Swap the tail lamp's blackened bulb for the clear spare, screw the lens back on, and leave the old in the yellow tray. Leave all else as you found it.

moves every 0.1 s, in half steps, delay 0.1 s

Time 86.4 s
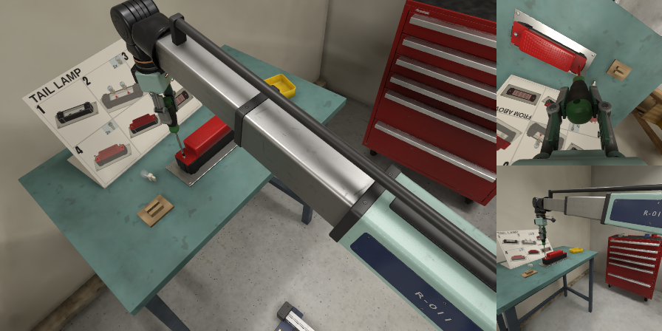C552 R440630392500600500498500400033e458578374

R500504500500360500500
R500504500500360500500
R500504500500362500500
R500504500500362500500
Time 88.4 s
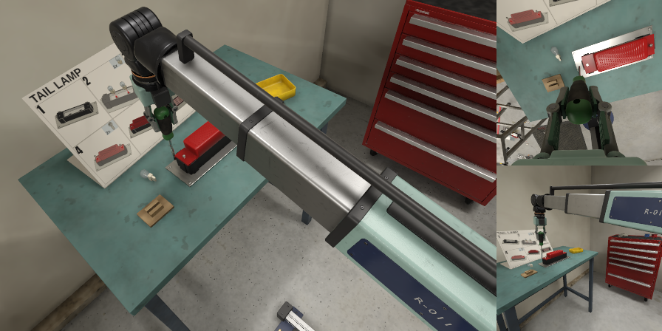C552 R438630378485597517583503555032e466581347

R482542375548494540500
R481552381547494538500
R481560385549494537500
R483570391549494537500
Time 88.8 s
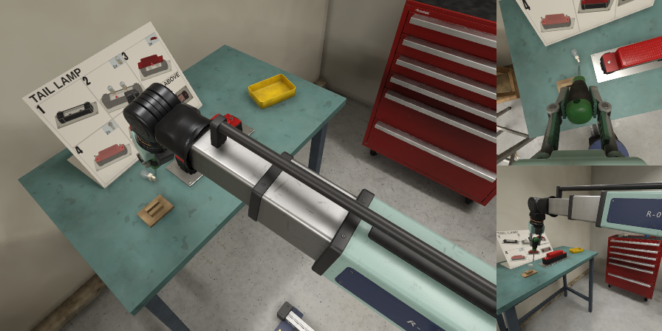C552 R435638357463583542580505559032e478597315

R486576396549494537500
R489576407545494535500
R489574418541494533500
R490570427538496528500
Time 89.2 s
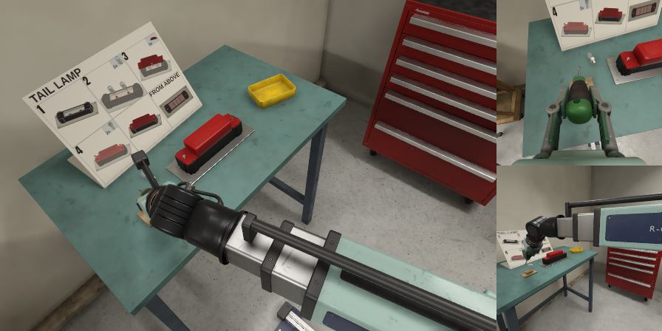C552 R433651340447558561578505563032e486619292

R489566433533496524500
R490560437532496522500
R491558439529498522500
R491560439530498523500
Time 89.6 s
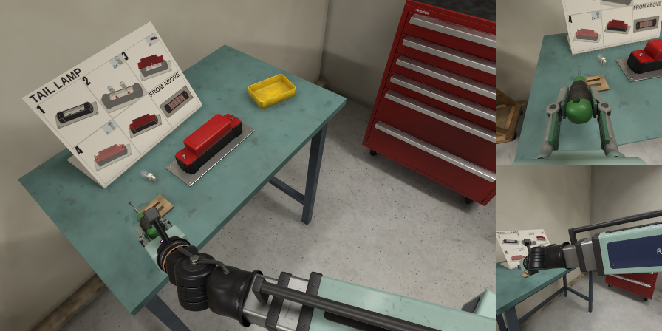C552 R431662328438536570576503565032e489638279

R491564436533498524500
R491564439532498522500
R493560450525498519500
R494554466517498515500
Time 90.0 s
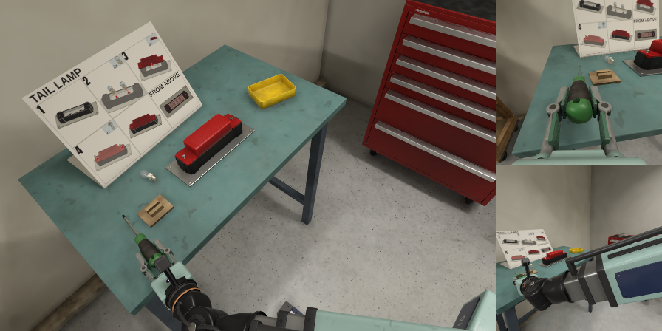C552 R430673318434514574575500566032e489657269

R498548482
R498538494
R499522498
hold
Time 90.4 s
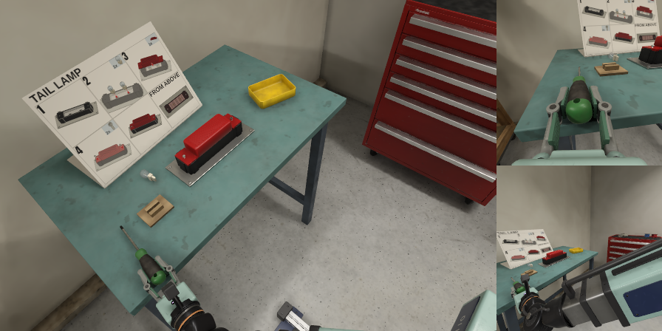C552 R429681314433507574574501567032e488665267

hold
R500502500500500500527
hold
hold
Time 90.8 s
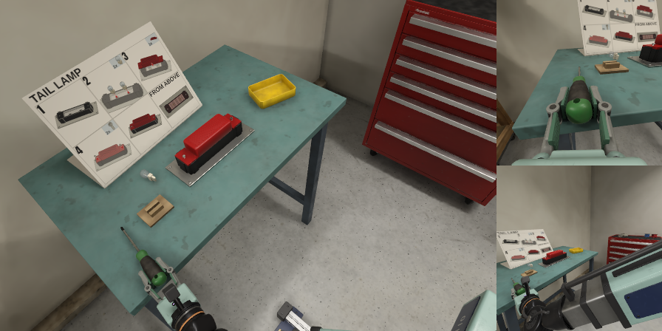C552 R429682314433506574574501567040e488666267

hold
hold
hold
R500474500
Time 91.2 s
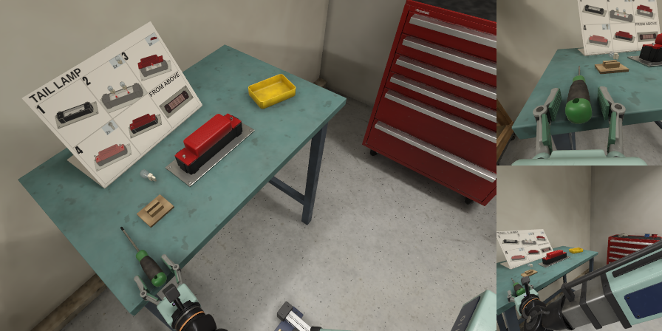C552 R429682314433506574574501567060e488666267

R502450506497502499500
R510438529483502499503
R520448559467504500505
R529460584453506502500
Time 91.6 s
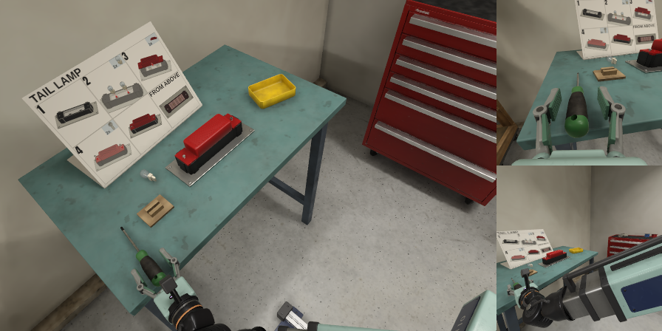C552 R430673319434513574575506565064e490656271

R531470594446508502500
R533476593446508502500
R530480588451510502500
R528484582455512501500
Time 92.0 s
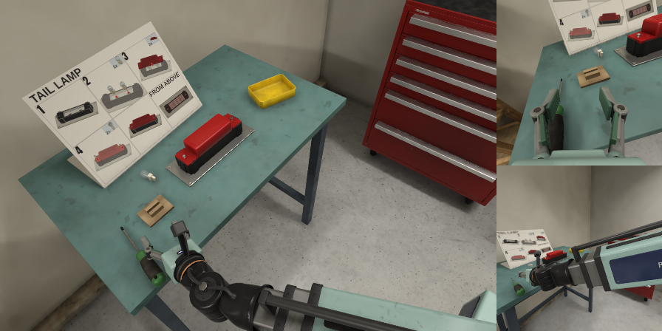C552 R436669335438535570578526557065e493641285

R527486580457514500505
R529488584454516499500
R530488588451518499507
R533488596447522499500
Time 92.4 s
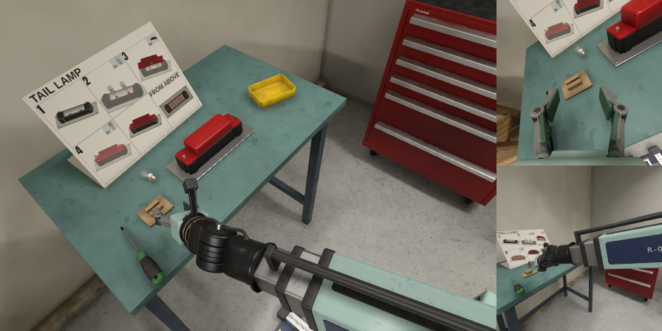C552 R441666350444553564583539540065e494631300

R536488608443526497510
R540488618439530495500
R541488624438534493512
R544488624440538489500
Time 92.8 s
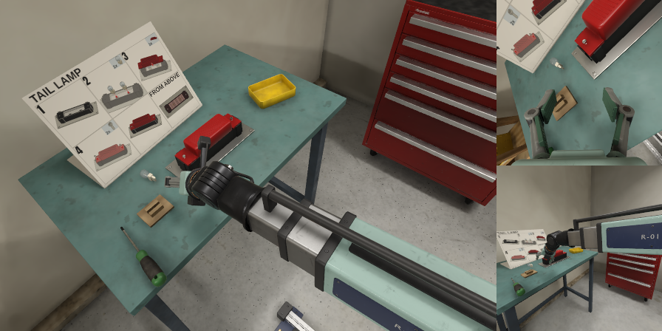C552 R448664369456574550588546510077e492620324

R544486624441542487500
R544486624444544484500
R545486626447546482505
R545486626450546478500
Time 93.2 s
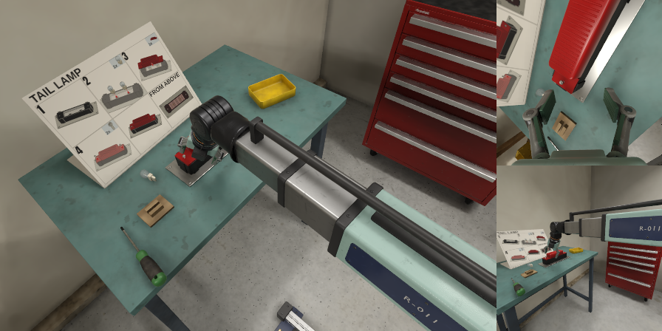C552 R455662391473591530589536473082e487610355

R545486626450548475500
R545484626453548473500
R545484626457550471500
R536488598466540474500
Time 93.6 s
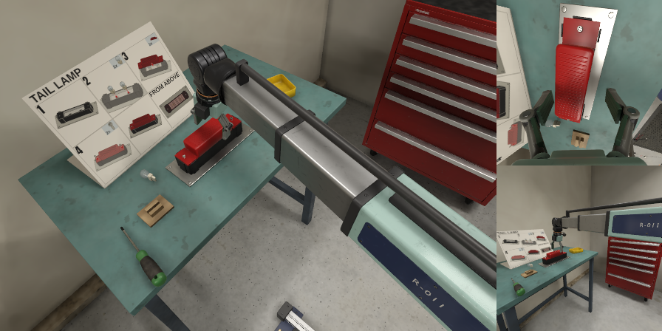C552 R463659412492599508580511442082e482604387

R520492559482524483503
hold
R502498503
R502500499500500500500
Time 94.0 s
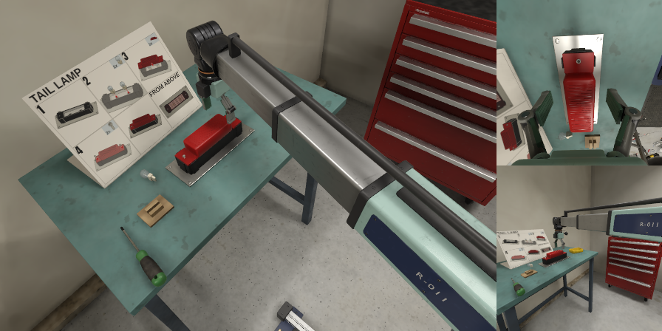C552 R466658420500600500574500433085e480603399

R500500500
R500500500
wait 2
R495520496
R492540491
R488556489
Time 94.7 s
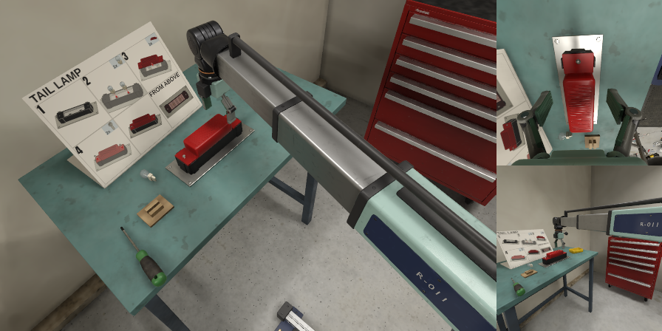C552 R465660419500600500574500433085e479605399

R488556489
R492538491
hold
hold
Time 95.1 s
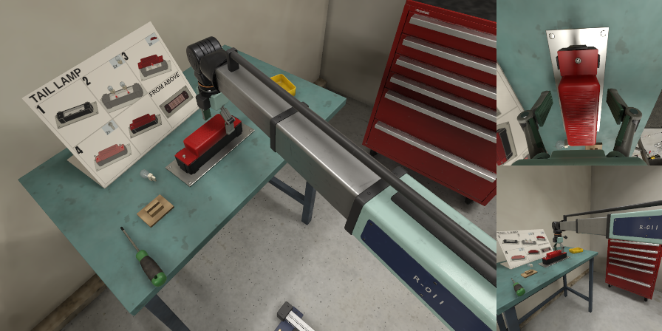C552 R464668418500600500574500433085e478611397

R500502500500500500461
hold
hold
hold
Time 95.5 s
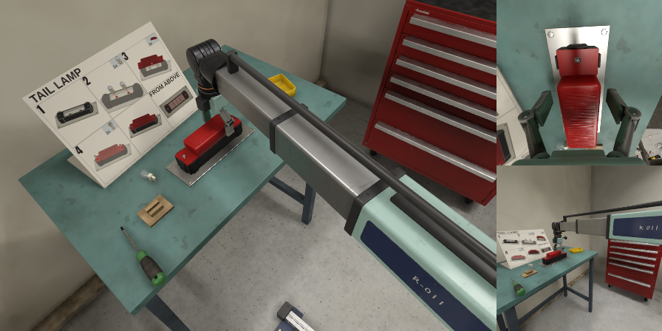C552 R464669418500600500574500433068e478612397

hold
R500500500
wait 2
R500496500
R500492500
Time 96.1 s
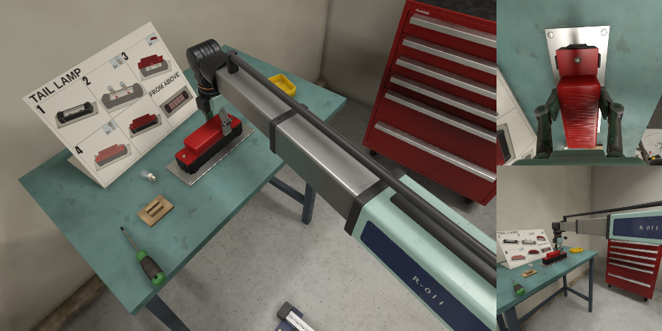C552 R464668418500600500574500433057e478611397

R500490500
R500490500
R500492500
hold
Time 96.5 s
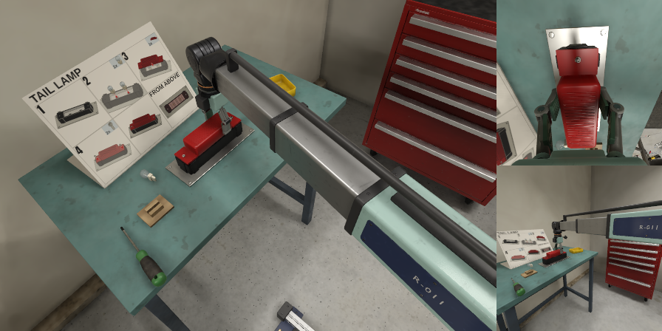C552 R464667418500600500574500433057e478610397

hold
hold
R500482500
R502466496
R518458483
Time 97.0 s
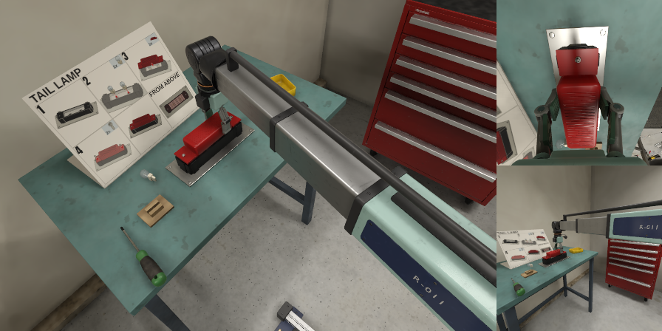C552 R464665418500600500574500433057e478608397

R537466466
R560494446
R574520431
R583542423
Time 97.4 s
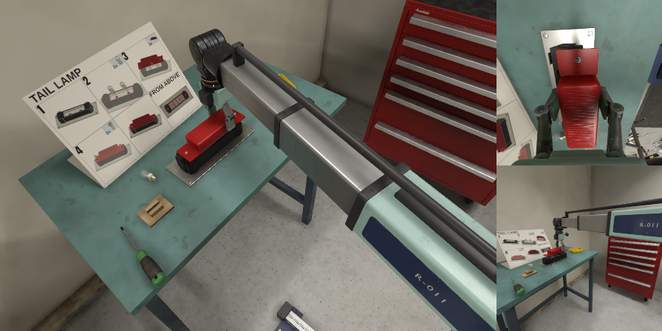C552 R470661411500600500574500433057e486606389

R582552424
R567558439
R548562456
R526558478
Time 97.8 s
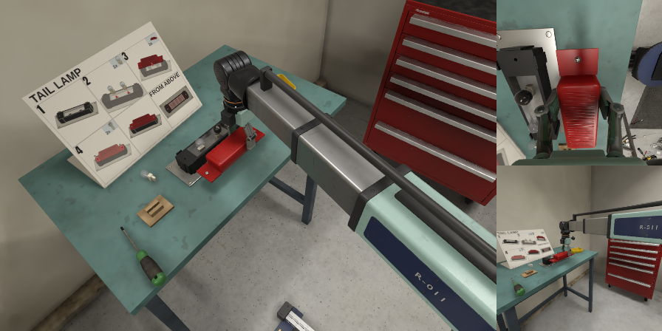C552 R484672399500600500574500433057e498614378

R511548491
R503536498
R500528500
R500516500
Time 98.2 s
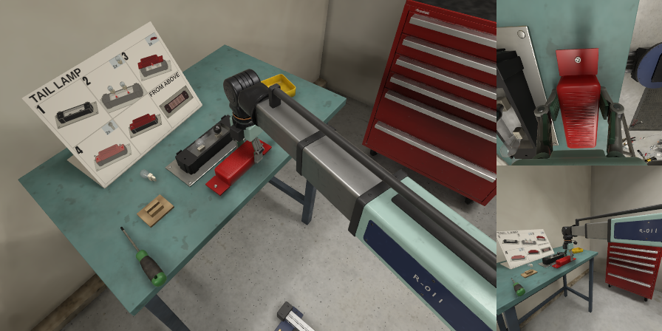C552 R486678397500600500574500433057e499620376

R500508500
hold
hold
R500500500500500500523
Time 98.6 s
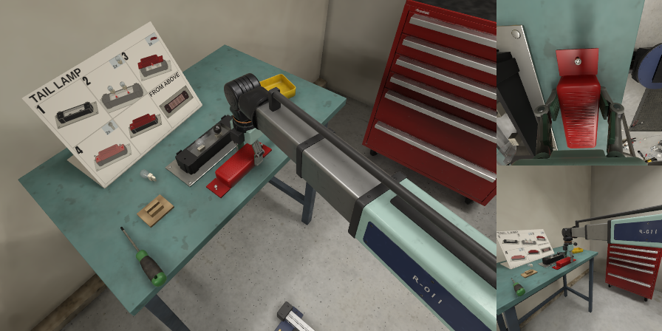C552 R486680397500600500574500433057e499621376

hold
hold
hold
hold
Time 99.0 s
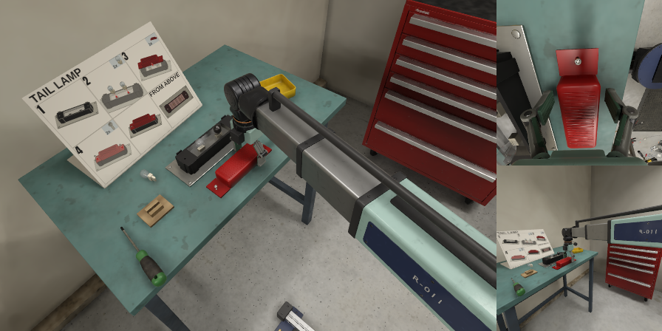C552 R486680397500600500574500433080e499621376

hold
R500478500
R498454501500500500495
R489434509
R474426519500500500485
